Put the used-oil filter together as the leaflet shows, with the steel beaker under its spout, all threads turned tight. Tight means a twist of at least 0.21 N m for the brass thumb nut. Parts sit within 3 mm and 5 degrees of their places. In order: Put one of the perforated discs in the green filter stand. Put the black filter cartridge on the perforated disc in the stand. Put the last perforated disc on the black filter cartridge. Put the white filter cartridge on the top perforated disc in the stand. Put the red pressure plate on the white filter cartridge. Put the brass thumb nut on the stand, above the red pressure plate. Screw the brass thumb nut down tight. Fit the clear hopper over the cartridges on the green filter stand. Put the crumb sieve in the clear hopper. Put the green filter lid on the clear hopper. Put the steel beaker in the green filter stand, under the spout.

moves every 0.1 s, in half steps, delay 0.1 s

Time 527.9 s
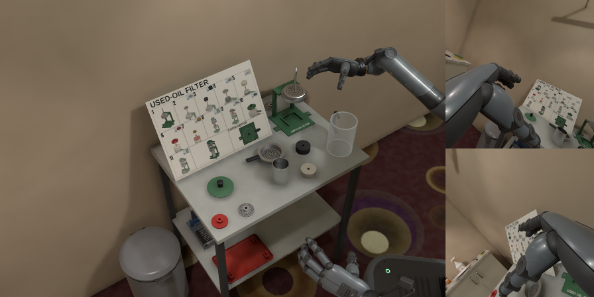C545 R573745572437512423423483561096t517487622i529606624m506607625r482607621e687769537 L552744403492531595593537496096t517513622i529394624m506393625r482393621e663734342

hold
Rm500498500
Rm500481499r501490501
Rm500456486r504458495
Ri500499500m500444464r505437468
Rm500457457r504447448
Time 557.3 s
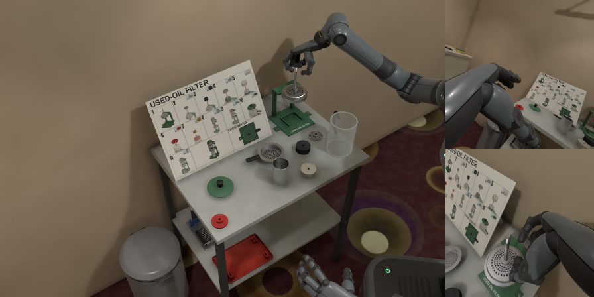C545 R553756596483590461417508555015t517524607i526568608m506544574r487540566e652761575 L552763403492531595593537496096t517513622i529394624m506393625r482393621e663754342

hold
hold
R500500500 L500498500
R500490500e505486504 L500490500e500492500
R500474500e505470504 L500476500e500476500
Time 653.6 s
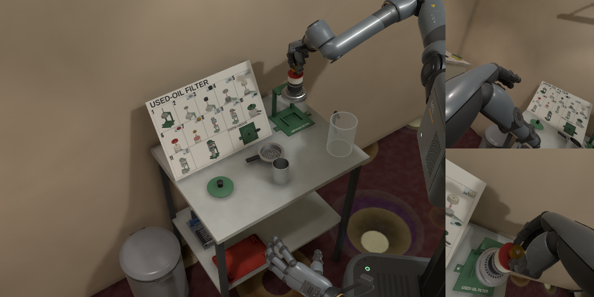C545 R551745591500600500469499595026t517525623i525567624m506568624r486543556e648683589 L532745406492531595593537496096t517513622i529394623m506393625r482393621e643736345

R500500500500488500500t499496499i500504500m500503500r500499502
R500500500500456500500t499495499r500499505e527420468
R501500498501426498500t500495500i500503500m500503500r500498507
R503498499499410497500t500498501i500502500r500498506
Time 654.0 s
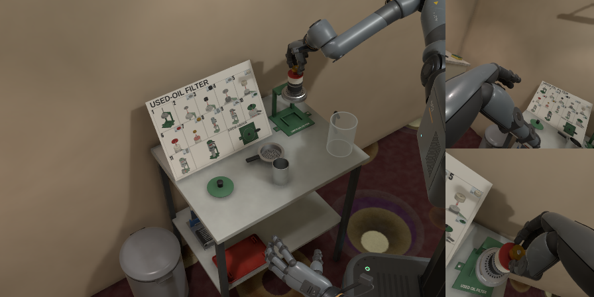C545 R551746591500600500455500589033t516522623i526571624m506571624r487542558e650675586 L532745406492531595593537496096t517513622i529394623m506393625r482393621e643736345

R503498499498408499500r500499505
R499496502499420502500t500501500r500500504
R498498504501434503500
R501500503500440500500
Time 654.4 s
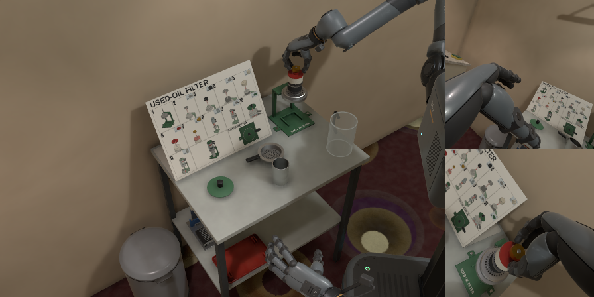C545 R551745590501600500410501544037t516520624i526573624m506573624r487540565e657661577 L532745406492531595593537496096t517513622i529394623m506393625r482393621e643736345

R501498503500442500500
R499498502500442500500
R501500503501442498500
R502502501501436498500
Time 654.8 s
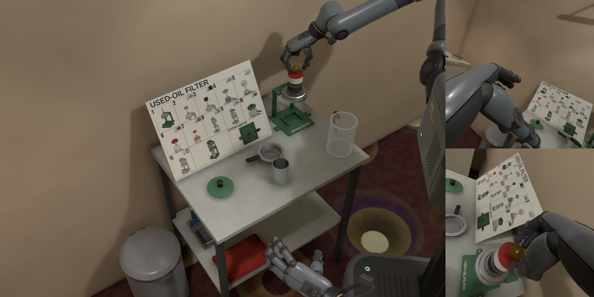C545 R551745591500600500400500501036t517520623i526573624m506573624r487541567e658664579 L532745406492531595593537496096t517513622i529394623m506393625r482393621e644736345

R500502500501426498500
R499500497501418498500
R501502498501410498500
R500502500501406498500
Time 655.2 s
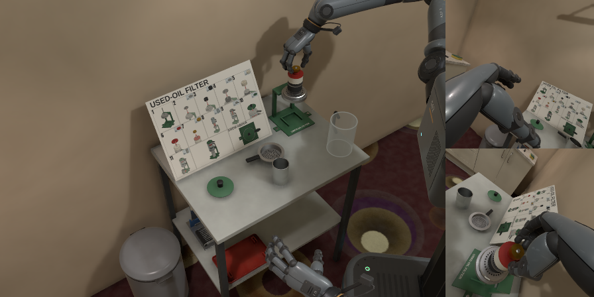C545 R551745591500600500414500448036t517520623i526573624m506573624r487541567e653674585 L532745406492531595593537496096t517513622i529394623m506393625r482393621e644736345

R500502500501404498500
R502502501501404498500
R502502501501404498500
R502502501502406496500t500503500i500497500m500497500
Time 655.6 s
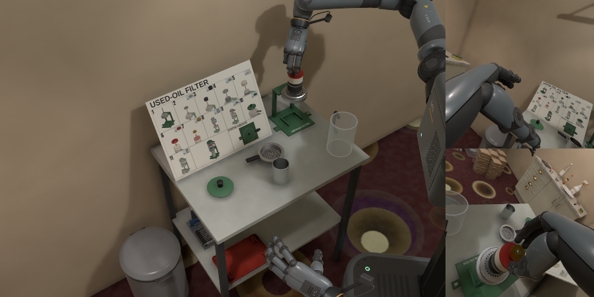C545 R551745590499600500471500404036t517520623i526573624m506573624r487541567e639687590 L532745406492531595593537496096t517513622i529394623m506393625r482393621e644736345

R502502501502418496500t501505500i500498500m500498500e427534492
R501502503503434497500t502517497i499492499m500492498r500500498 L500500500
R501500503503464499500t500501500i500499500m500499500r500499500
R502500501t501511498i500494499m500494499r500500498
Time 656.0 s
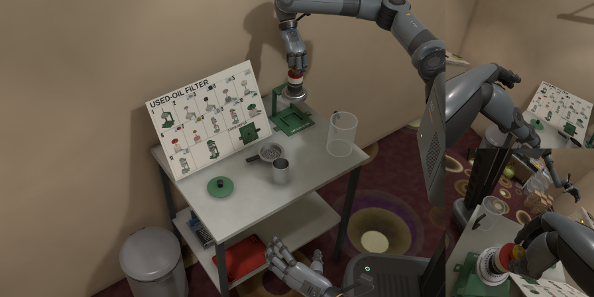C545 R551745590500600500532500405027t517526623i526570624m506570624r487541566e623695589 L532745406492531595593537496096t517513622i529394623m506393625r482393621e644736345

Rt499496501i500503501m500503501r500500501
R503500499501500498500t499496501i500499501m500499501
Rt500499500i500501500m500501500
Rt501517496i499492498m500492498r500500499
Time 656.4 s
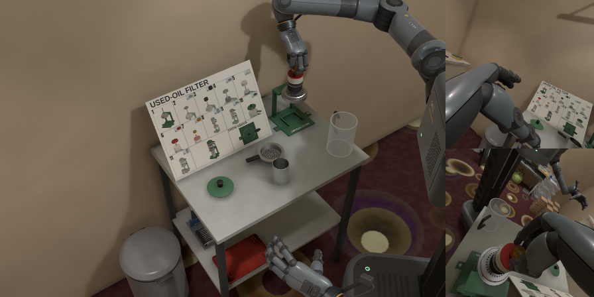C545 R551745591500600500537500407027t517525623i525569625m506569624r487540566e622696589 L532745406492531595593537496096t517513622i529394623m506393625r482393621e643736345

Rt503532489i499485495m500485494r500500497
Rt504538484i499482494m500482493
Rr500500497
R501500498502510501500i499483494m500482492r500500497
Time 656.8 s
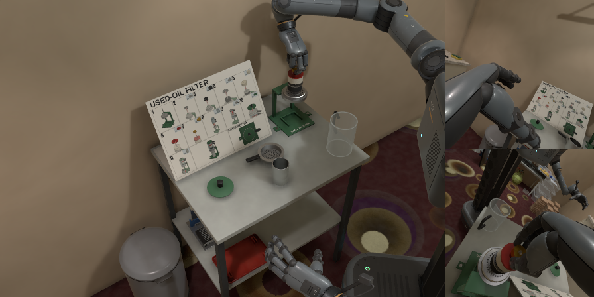C545 R551746591500600500537500407019t517529623i525564624m506566624r487540564e622696589 L532745406492531595593537496096t517513622i529394623m506393625r482393621e643736345

R501500498502544501500
R500500500499578502500r500500497
R500498500499594502500i499485495
R497498501499596502500t505533486i499486495m500483493r500501497
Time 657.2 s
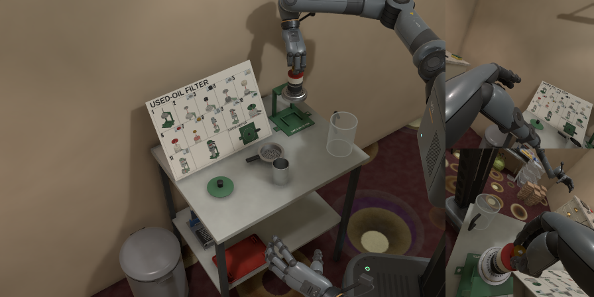C545 R551746591500600500506500400019t516530623i525564624m506566624r487540561e630693590 L532745406492531595593537496096t517513622i529394623m506393625r482393621e643736345

R497498503499596502500t505531487
R497498503499596502500t504530488i499487496m500484494r500501498
R498498504499598502500t503529489m500485494r500501498
R498498506501596503500t503528489
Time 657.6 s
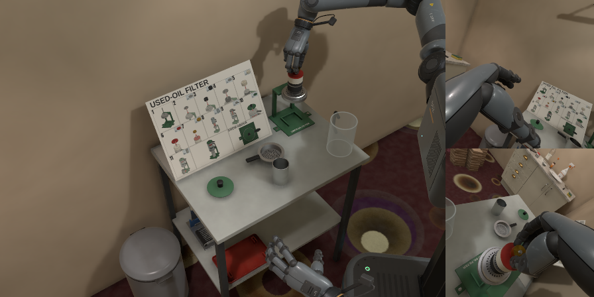C545 R551746590501600500438500422019t517530623i525564624m506566624r487541558e647681588 L532745406492531595593537496096t517513622i529394623m506393625r482393621e643736345

R498498506501586503500t503527489i499487496r500501499
R497498507501578503500t503526490m500486494
R497498507502570501500i499488496e519458471
R498498506502564501500e507460473
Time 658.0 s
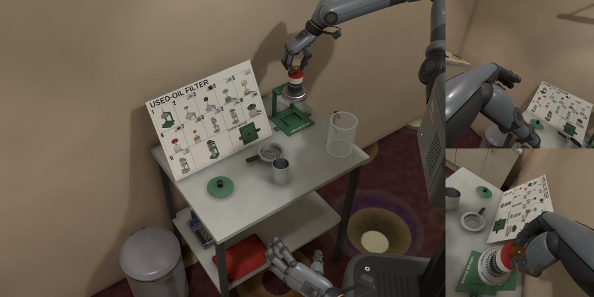C545 R551746590501600500403501478019t518530623i525565624m506566624r486543556e656668581 L532745405492531595593537496096t517513622i529394623m506393625r482393621e644736345

R498498506501560503500
R498498504501558503500e494470480
R498498504500560500500e499496497
R500498504500564500500
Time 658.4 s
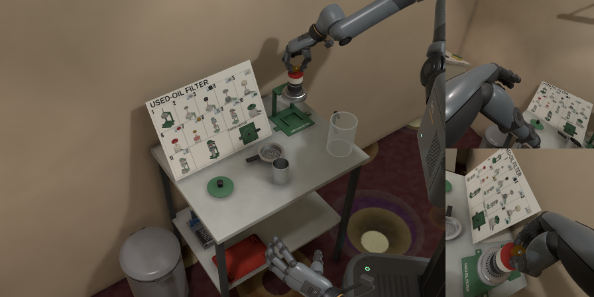C545 R551746590501600500403501524019t518530623i525565624m506566624r486543556e657660576 L532745405492531595593537496096t517513622i529394623m506393625r482393621e644736345

R500500504501572503500
R500500504502584501500
R502500505500588500500t502527490i499487496m500485494
R502500505499580502500
